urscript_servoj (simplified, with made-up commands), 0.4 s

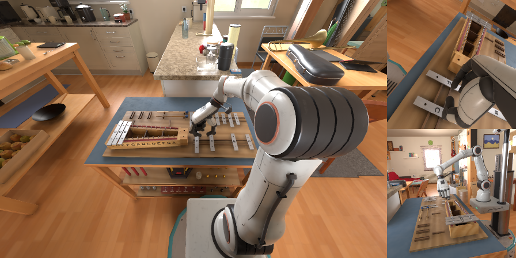R joints -1 9 109 4 85 -121, 474 96 786, -17 -16 -97, 2 99 -17, 11, tips 24 43 155, 25 90 156, 9 62 105, -15 57 94, -31 55 85. Torso joints 284. Base. Head 0 48. Camera 20 156 1349, 67 0 -74, 0 -100 0
servoj([-0.0125, 0.1581, 1.9006, 0.0759, 1.4919, -2.1060])
rq_move(234)
set_thumb([0.024, 0.043, 0.155])
set_index([0.025, 0.090, 0.156])
set_middle([0.009, 0.062, 0.105])
set_ring([-0.015, 0.057, 0.094])
set_little([-0.031, 0.055, 0.085])
set_torso([0.284])
set_base([0.000, 0.000, 0.0000])
set_head([0.0012, 0.8362])

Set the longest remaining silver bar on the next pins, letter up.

servoj([-0.0171, 0.1720, 1.9072, 0.0774, 1.4696, -2.1069])
rq_move(235)
set_index([0.025, 0.089, 0.156])
set_middle([0.008, 0.061, 0.105])
set_little([-0.030, 0.055, 0.085])
set_base([0.000, 0.000, -0.0002])
set_head([0.0030, 0.8371])
